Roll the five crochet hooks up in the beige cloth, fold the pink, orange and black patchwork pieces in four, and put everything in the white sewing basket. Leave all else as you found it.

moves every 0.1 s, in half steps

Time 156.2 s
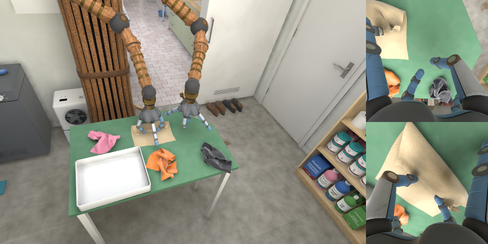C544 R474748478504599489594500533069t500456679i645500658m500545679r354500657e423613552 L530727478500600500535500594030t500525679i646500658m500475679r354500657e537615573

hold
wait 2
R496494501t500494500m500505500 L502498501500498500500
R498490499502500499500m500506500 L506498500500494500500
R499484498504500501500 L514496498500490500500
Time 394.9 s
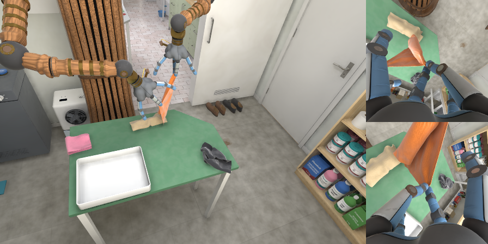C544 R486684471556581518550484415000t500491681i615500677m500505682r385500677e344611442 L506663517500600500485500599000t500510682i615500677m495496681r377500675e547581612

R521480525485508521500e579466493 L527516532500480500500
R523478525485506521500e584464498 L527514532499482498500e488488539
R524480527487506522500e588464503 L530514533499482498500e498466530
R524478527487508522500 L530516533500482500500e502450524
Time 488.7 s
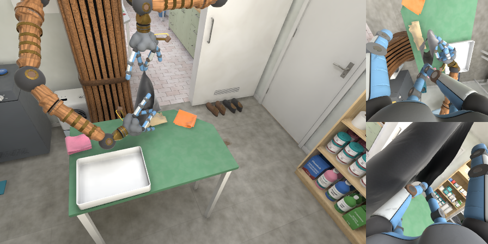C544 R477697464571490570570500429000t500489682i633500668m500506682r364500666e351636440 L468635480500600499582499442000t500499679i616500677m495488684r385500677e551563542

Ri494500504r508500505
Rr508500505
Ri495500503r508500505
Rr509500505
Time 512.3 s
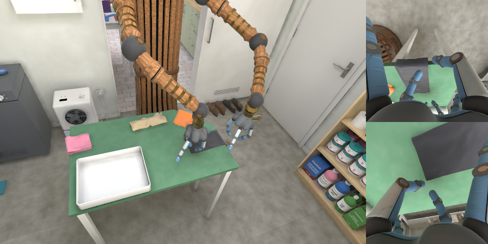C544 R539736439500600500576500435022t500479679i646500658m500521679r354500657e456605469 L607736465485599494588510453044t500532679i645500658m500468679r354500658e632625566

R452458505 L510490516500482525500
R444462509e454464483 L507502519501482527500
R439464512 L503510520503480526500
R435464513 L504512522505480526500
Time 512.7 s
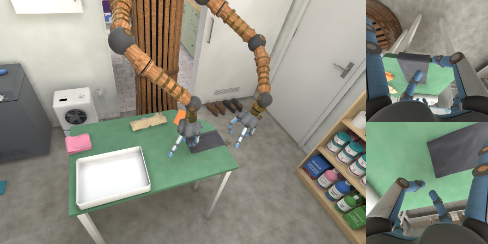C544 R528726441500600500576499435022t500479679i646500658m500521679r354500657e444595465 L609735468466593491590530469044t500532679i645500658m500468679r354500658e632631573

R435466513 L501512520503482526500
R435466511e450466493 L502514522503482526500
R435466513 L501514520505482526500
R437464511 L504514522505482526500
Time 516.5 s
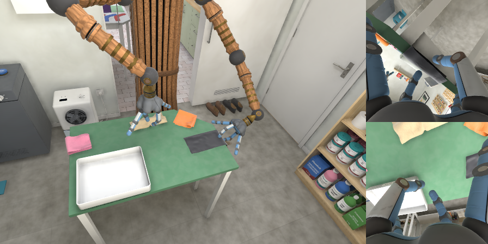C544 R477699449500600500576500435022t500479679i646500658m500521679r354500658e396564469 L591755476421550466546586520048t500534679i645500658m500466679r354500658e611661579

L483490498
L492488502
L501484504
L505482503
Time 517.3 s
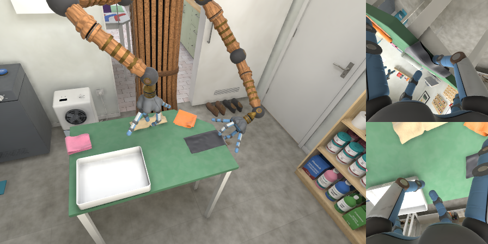C544 R477699449500600500576500435022t500479679i646500658m500521679r354500658e396564469 L591749476421550466546586520048t500534679i645500658m500466679r354500658e613661585

L499488502
L499494502
hold
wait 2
L501498502t500495500m500506500
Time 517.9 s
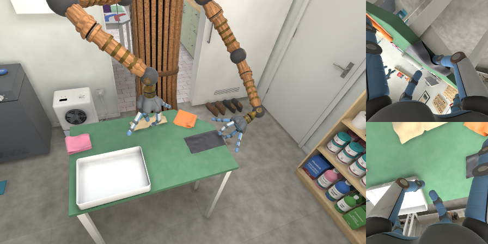C544 R477699449500600500576500435022t500479679i646500658m500521679r354500658e396564469 L591748476421550466546586520048t500534679i645500658m500466679r354500658e614661585

L501500504
L501500504t500495500m500506500
L503500503t500495500m500506500
L503500503t500495500m500506500
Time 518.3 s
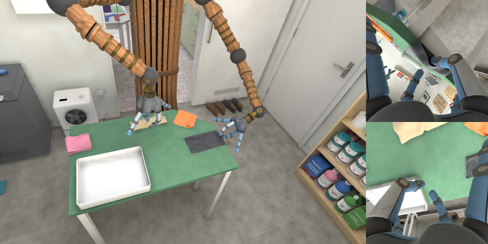C544 R477699449500600500576500435022t500479679i646500658m500521679r354500658e396564469 L591749476421550466546586520036t500528679i645500658m500473679r354500658e614661585

L503500503t500495500m500506500
L501500504t500494500m500506500
L501500504t500494500m500506500
L501500504t500494499m500507499
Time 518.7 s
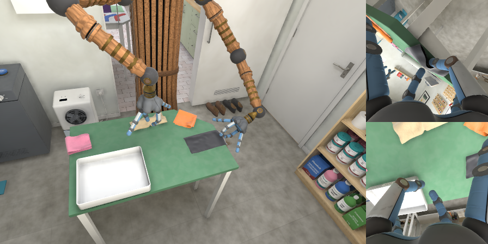C544 R477699449500600500576500435022t500479679i646500658m500521679r354500658e396564469 L592750477421550466546586520022t500521679i645500658m500480680r354500658e614661584

L503500503t500494499m500507499
L503500503t500495500m500506499
L501500504t500496501m500506500
L501502504t500496500m500505500e502492483
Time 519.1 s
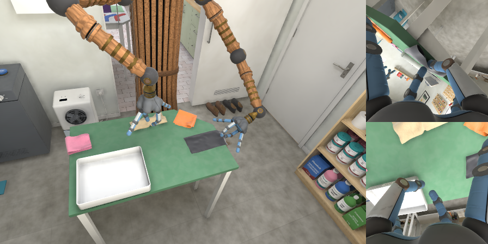C544 R477699449500600500576500435022t500479679i646500658m500521679r354500658e396564469 L593750477421550466546587520007t500514679i645500658m500487679r354500658e613661584

L502502506t500495500m500505500
Lt500494500m500506500
Lt500495500m500507501
Lt500494499m500508500
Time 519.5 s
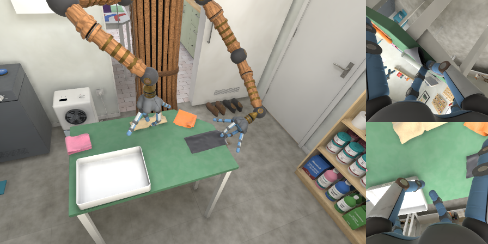C544 R477699449500600500576500435022t500479679i646500658m500521679r354500658e396564469 L593751477421550466546586520001t500510680i645500658m500490681r354500658e614660584

Lt500492500m500509499
Lm500507497
Lt500489494i499500501m499517492r501500501
Lt500483488i495500504m499527485r505500504
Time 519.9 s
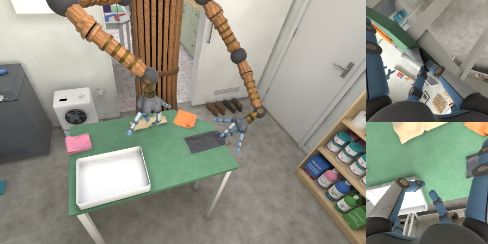C544 R477699449500600500576500435022t500479679i646500658m500521679r354500658e396564469 L593751477421550466546586520000t500509683i645500659m500492683r355500658e614660584

Lt500479485i491500507m499533480r509500508
Li491500507
Li492500506m500531481r508500506
Li492500506r508500506
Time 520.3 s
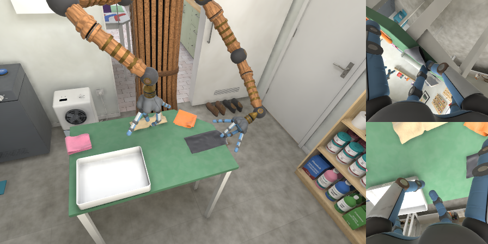C544 R477699449500600500576500435022t500479679i646500658m500521679r354500658e396564469 L593751477421550466546586520000t500510682i634500667m500493683r365500666e614660584

Li492500505r508500506
Li492500505r508500505
Li493500504r504500503
Li492500504
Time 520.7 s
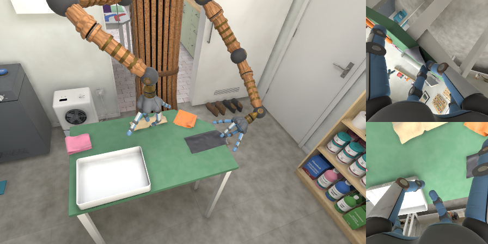C544 R477699449500600500576500435022t500479679i646500658m500521679r354500658e396564469 L593751477421550466546586520000t500510682i625500673m500493683r372500672e614660584

Lr502500501
L499496502i494500503r500500499
L501492502i494500503
L503488503501500498500
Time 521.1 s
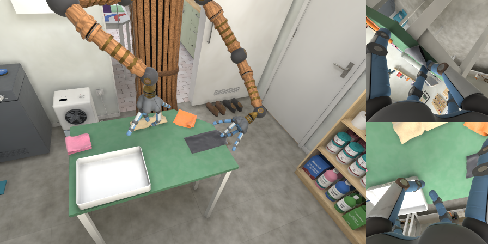C544 R477699449500600500576500435022t500479679i646500658m500521679r354500658e396564469 L594750477421551466546586520000t500510682i618500676m500493683r377500675e614660584

L503484505501500496500
L506480509501500496500
L511474510502500493500
L517470510504500491500
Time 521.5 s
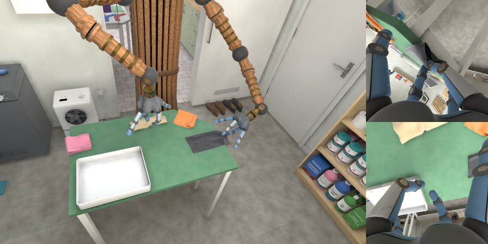C544 R477699449500600500576500435022t500479679i646500658m500521679r354500658e396564469 L596746479423555467550584522000t500510682i616500677m500493683r377500675e618658589

L522468511504502491500
L523464510506502490500
L523464510506502490500t500478487e529468509
L526464512505502488500
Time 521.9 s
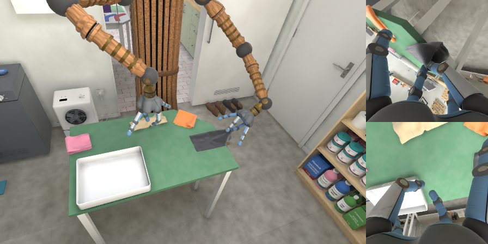C544 R477699449500600500576500435022t500479679i646500658m500521679r354500658e396564469 L602739481428562470557578525000t500509682i616500677m500493683r377500675e624653594

L524464512505502486500
L523462510505502486500
L523462510507502486500
L522462511508502483500
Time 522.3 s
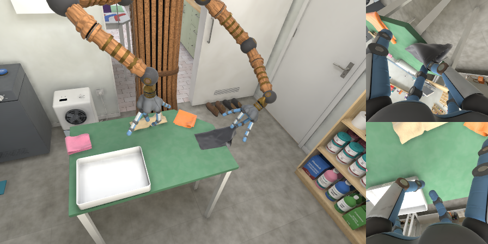C544 R477699449500600500576500435022t500479679i646500658m500521679r354500658e396564469 L607732483434570473564572527000t500509682i616500677m500493683r377500675e630646598

L522462511507502481500e533452499
L521464509507502481500
L519468507506502484500
L512476507505502488500
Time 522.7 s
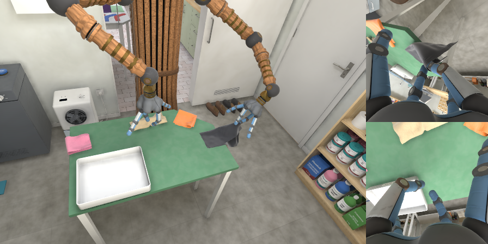C544 R477699449500600500576500435022t500479679i646500658m500521679r354500658e396564469 L613725485444580478574560530000t500509681i616500677m500492683r377500675e637637599

L507484504504502493500
L501490504
L499496502499500498500
L499498502499500498500
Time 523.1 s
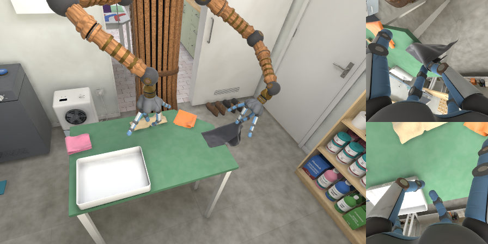C544 R477699449500600500576500435022t500479679i646500658m500521679r354500658e396564469 L614724485446582479576557530000t500509681i616500677m500492683r377500675e638634599

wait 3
L498498501
hold
L498498501
hold
hold
L494496500501500496500
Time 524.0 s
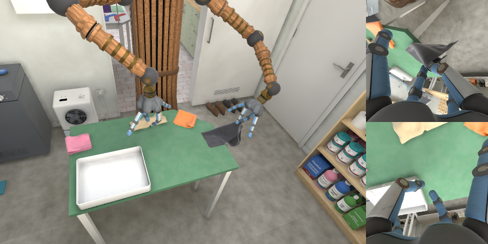C544 R477699449500600500576500435022t500479679i646500658m500521679r354500658e396564469 L614724485447582479576557530000t500509681i616500677m500492683r377500675e638634599

L487494497502500493500
L478490496505500486500
L471486493507500479500
L466482490510500475500e514454459
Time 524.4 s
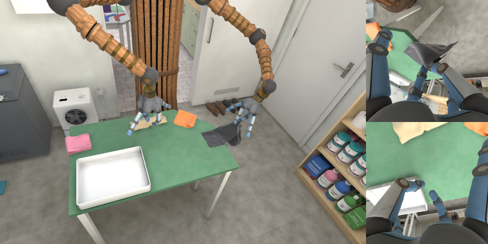C544 R477699449500600500576500435022t500479679i646500658m500521679r354500658e396564469 L609722483457589483582546533000t500509681i616500677m500492683r377500675e640630597

L462482490511500472500e513448447
L460482488511500470500e508448438
L460484488513500470500
L460488490513500472500
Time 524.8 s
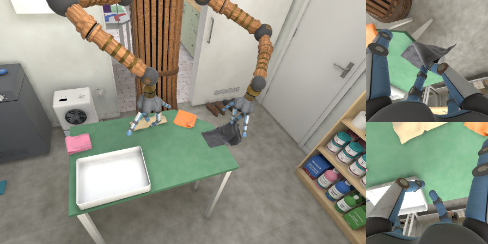C544 R477699449500600500576500435022t500479679i646500658m500521679r354500658e396564469 L602719481478597491590524536000t500509681i616500677m500492683r377500675e643619585

L460492488513500472500
L460496488511502470500
L460498488511502470500
L460502490513500470500e460478407
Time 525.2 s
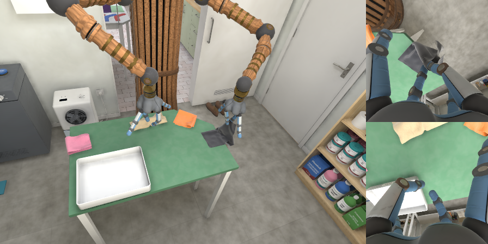C544 R477699449500600500576500435022t500479679i646500658m500521679r354500658e396564469 L594719478499600500593501537000t500509681i616500677m500492683r377500675e639612569

L461502488513500470500e454480405
L461504488511500472500e449486412
L462508490509500473500
L462510490509500473500
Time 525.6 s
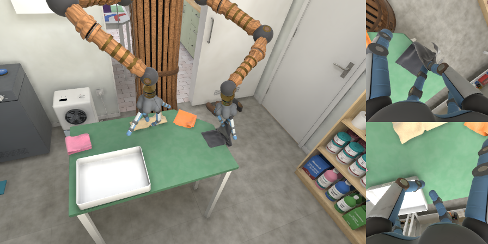C544 R476699449500600500576500435022t500479679i646500658m500521679r354500658e396564469 L587721475520598508591478536000t500509681i616500677m500492683r377500675e629609551

L462516491510500475500
L464518491510500477500
L466520490508502477500
L466522490508502477500
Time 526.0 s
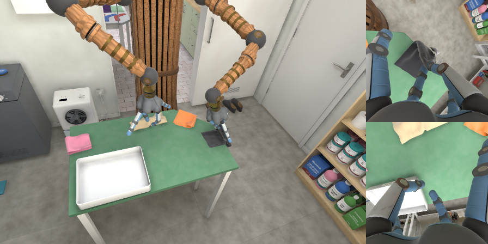C544 R476699449500600500576500435022t500479679i646500658m500521679r354500658e396564469 L580725473537592515585460533000t500509681i616500677m500492683r377500675e615611536

L466522490508500477500
L469520492507500479500
L474516495505500482500e428516457
L482512496505500486500
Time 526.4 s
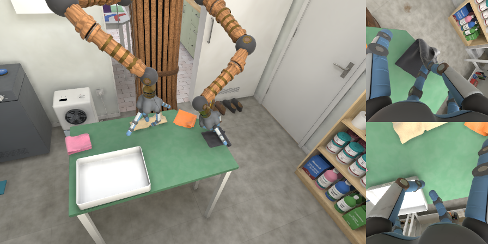C544 R476699449500600500576500435022t500479679i646500658m500521679r354500658e396564469 L574729471550584520578446531000t500509681i616500677m500492683r377500675e599615526

L489506499502500493500
L496502501501500498500
hold
hold
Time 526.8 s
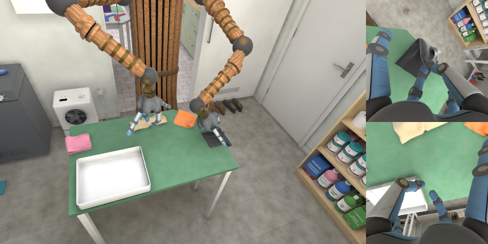C544 R476699449500600500576500435022t500479679i646500658m500521679r354500658e396564469 L573730471552583521577444530000t500509681i616500677m500492683r377500675e595616524

hold
hold
hold
L503498503
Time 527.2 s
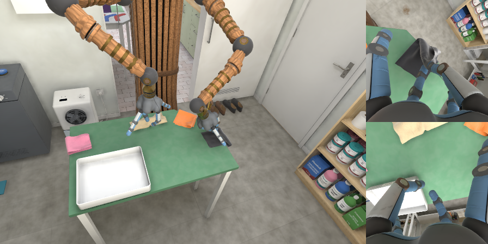C544 R476699449500600500576500435022t500479679i646500658m500521679r354500658e396564469 L573730471552583521577444530000t500509681i616500677m500492683r377500675e595616524

hold
L503500503
hold
hold
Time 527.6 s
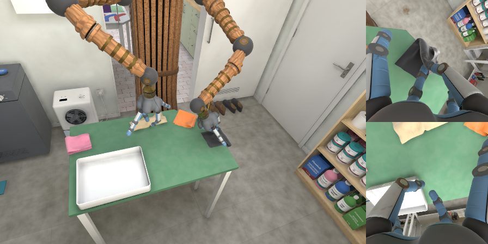C544 R476699449500600500576500435022t500479679i646500658m500521679r354500658e396564469 L574730471552583521577444530000t500509681i616500677m500492683r377500675e595617524

hold
hold
hold
hold
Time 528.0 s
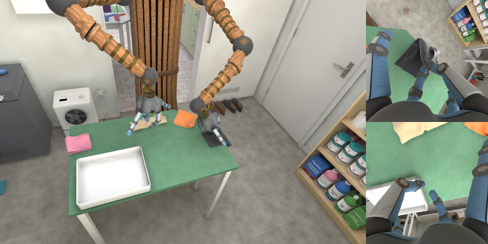C544 R476699449500600500576500435022t500479679i646500658m500521679r354500658e396564469 L574730471552583521577444530000t500509681i616500677m500492683r377500675e595617524

hold
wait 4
L499500502
L496504501499500498500
L492508500
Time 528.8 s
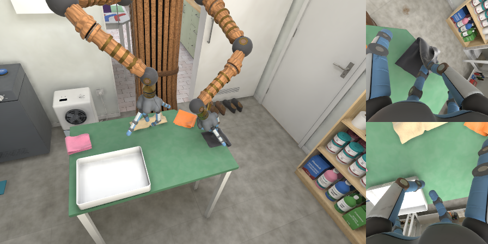C544 R476699449500600500576500435022t500479679i646500658m500521679r354500658e396564469 L573731471552583521577444530000t500509681i616500677m500492683r377500675e595617523

L487512499501500496500
L484516496503500495500
L481520497503502495500
L481522497501502496500
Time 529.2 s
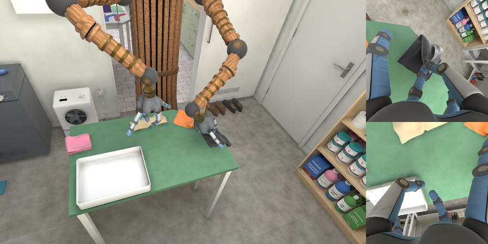C544 R476699449500600500576500435022t500479679i646500658m500521679r354500658e396564469 L570734470555581522575441529000t500509681i616500677m500492683r377500675e588620521

L482522496501500496500
L484522496501500496500
L485522498501500496500
L487524499501500496500
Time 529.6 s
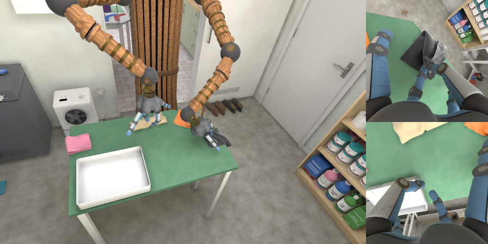C544 R476699449500600500576500435022t500479679i646500658m500521679r354500658e396564469 L566739468558578524573438528000t500509681i616500677m500492683r377500675e579625520

L490524501
L492522500499500498500
L494518500499500496500
L496514501
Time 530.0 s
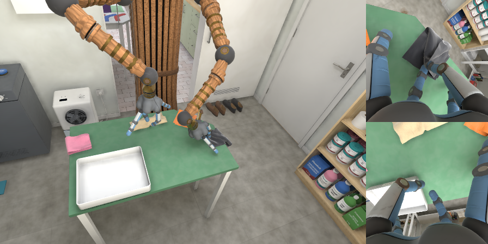C544 R476699449500600500576500435022t500479679i646500658m500521679r354500658e396564469 L564745468560576524571436528000t500509681i616500677m500492683r377500675e573629519

L497508503e480502495
L499502502e486500495
hold
hold
hold
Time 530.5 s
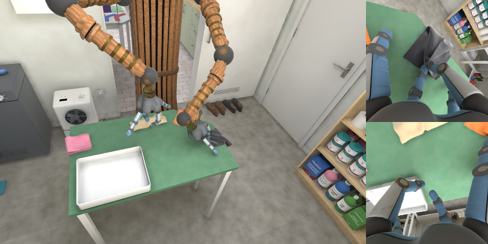C544 R476699449500600500576500435022t500479679i646500658m500521679r354500658e396564469 L563746467560577524571436528000t500509681i616500677m500492683r377500675e571629519

hold
Lt500479487r494500497
Lt500486490i508500496m500522487
Lt500501495i517500491m500502494r488500492
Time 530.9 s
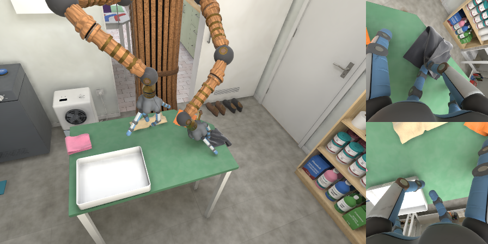C544 R476699449500600500576500435022t500479679i646500658m500521679r354500658e396564469 L563746467560577524571436528000t500510681i619500676m500493683r373500672e571629519

Lt500511498i528500482m500486499r485500489
Lt500511498m500485496
Lt500511500i512500491m500484497
Lt500504500i506500495m500493499r495500496
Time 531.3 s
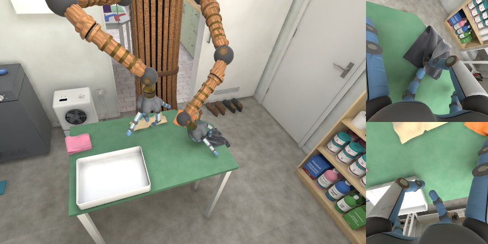C544 R476699449500600500576500435022t500479679i646500658m500521679r354500658e396564469 L564746467560577524571436528023t500521678i644500660m500479678r362500665e571629519

Lm500498501r495500496
Lt500499500m499500500r493500493
Lt500493497i499500501m500509495r497500497
Lt500487494i495500504m500517490r502500502
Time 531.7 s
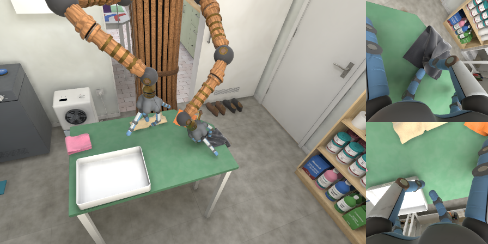C544 R476699449500600500576500435022t500479679i646500658m500521679r354500658e396564469 L563746467560577524571436528016t500518677i644500659m500482676r359500662e571629519

Lt500486493i491500508m500519490r506500505
Lt500491495i491500507m500513493r507500505
Lt500497498i492500506m500505498r508500506
Lt500499500i492500506m500501500r506500504
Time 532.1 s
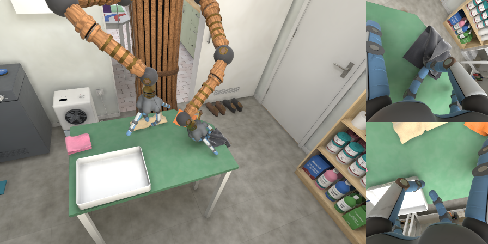C544 R476699449500600500576500435022t500479679i646500658m500521679r354500658e396564469 L564746467560576524571436528000t500511674i634500667m500492671r367500668e571629519

Lt500502502i492500505m500497503r506500504
Lt500503502i493500505m500495503
Lt500503502i498500501m500494504r503500502
Lt500509504i516500487m500489506r484500488
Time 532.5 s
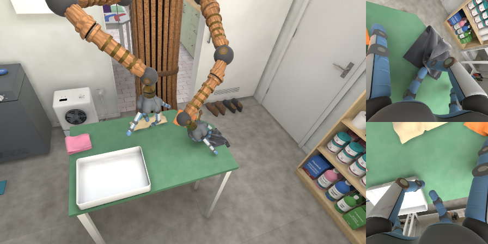C544 R476699449500600500576500435022t500479679i646500658m500521679r354500658e396564469 L563746467560576524571436528007t500514676i628500672m500487675r372500671e571629519

hold
Li517500486
Li512500490r493500494
Lm500499500
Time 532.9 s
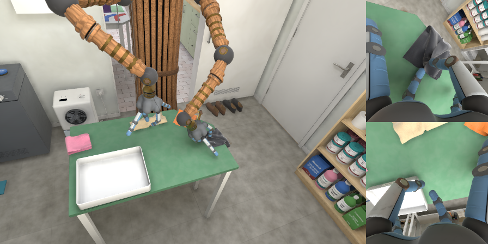C544 R476699449500600500576500435022t500479679i646500658m500521679r354500658e396564469 L563746467560576524571436528022t500521679i640500663m500480679r356500659e571629519

L501498502i508500493
L498496501i505500496
L494494502
L489492499i500500499
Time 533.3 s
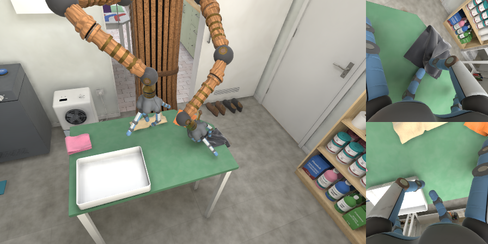C544 R476699449500600500576500435022t500479679i646500658m500521679r354500658e396564469 L563745467560576524571436528022t500521679i646500657m500479679r354500658e571629519

L487490497
L487484499499502504500
L490478501498500509500
L497470503495500514500i501500500
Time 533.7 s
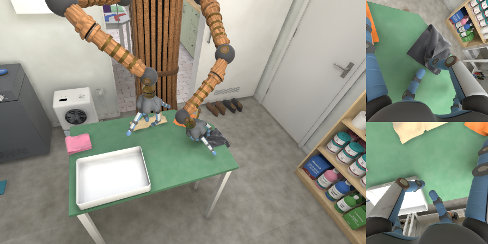C544 R476699449500600500576500435022t500479679i646500658m500521679r354500658e396564469 L559742466557579523574439529022t500521679i646500657m500479679r354500658e572627518

L503464505493500519500i500500501
L510460508490500523500i500500501
L516460512490500525500e588468526
L523464515491500527500e590470536
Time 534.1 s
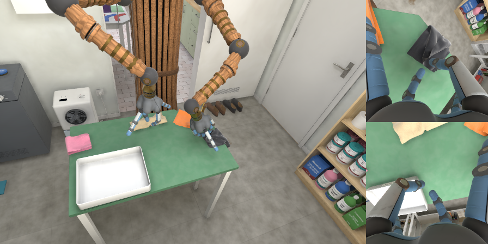C544 R476699449500600500576500435022t500479679i646500658m500521679r354500658e396564469 L561735467545588517582452532022t500521679i646500658m500479679r354500658e591620523

L528472519491500529500e594480549
L535478522490500532500e595488559
L540482524490500532500
L544484523490502532500
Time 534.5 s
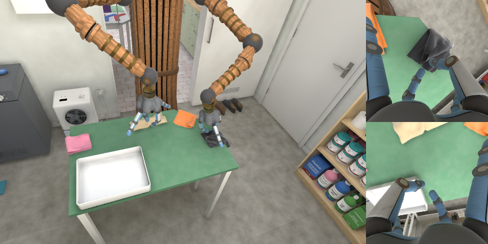C544 R476699449500600500576500435022t500479679i646500658m500521679r354500658e395564469 L568730472521597508591477534022t500521679i645500659m500479679r354500658e612616536

L542486524489502530500
L537488523490502525500
L530490519492502523500
L520492513494500516500
